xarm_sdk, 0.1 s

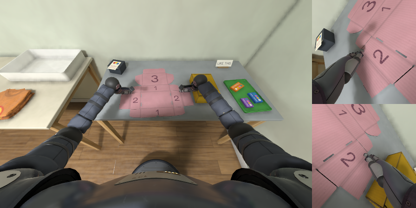R 601 -242 777, -26 -16 -95, 94 18 -28, 31, tips 56 104 75, 26 144 97, 4 155 100, -18 145 98, -39 121 88. L 579 236 777, -27 13 -95, -95 9 28, 30, tips 55 -104 75, 27 -142 99, 4 -155 100, -18 -145 98, -39 -122 87. Base. Head 0 55. Camera 122 0 1392, 57 0 -82, 0 -100 0
right.set_servo_cartesian([601.3, -241.9, 776.9, -163.4, 5.9, 102.4])
right.set_gripper_position(273)
right.move_thumb(55.8, 103.6, 74.9)
right.move_index(26.4, 143.6, 96.5)
right.move_middle(4.1, 155.4, 99.5)
right.move_ring(-17.5, 144.8, 97.6)
right.move_little(-39.2, 120.6, 88.2)
left.set_servo_cartesian([579.3, 236.3, 777.1, 163.5, 5.7, -97.3])
left.set_gripper_position(262)
left.move_thumb(55.0, -103.8, 74.6)
left.move_index(26.6, -141.8, 99.3)
left.move_middle(4.4, -155.1, 99.9)
left.move_ring(-17.6, -145.0, 97.7)
left.move_little(-39.4, -121.6, 87.1)
base.move(0.0, 0.0, 0.0)
head.move(0.0, 55.0)

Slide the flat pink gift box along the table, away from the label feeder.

right.set_servo_cartesian([581.3, -241.9, 775.8, -162.8, 5.8, 102.0])
right.set_gripper_position(260)
right.move_thumb(55.6, 103.7, 74.8)
right.move_index(26.4, 143.0, 97.2)
right.move_middle(4.1, 152.4, 102.5)
right.move_ring(-17.2, 144.8, 97.9)
right.move_little(-40.1, 123.4, 84.8)
left.set_servo_cartesian([562.3, 236.4, 776.0, 163.0, 5.7, -97.4])
left.set_gripper_position(254)
left.move_index(26.3, -143.6, 96.3)
left.move_middle(4.4, -153.1, 102.9)
left.move_ring(-17.9, -144.7, 97.9)
left.move_little(-40.6, -124.0, 83.7)
base.move(0.1, 0.0, 0.0)
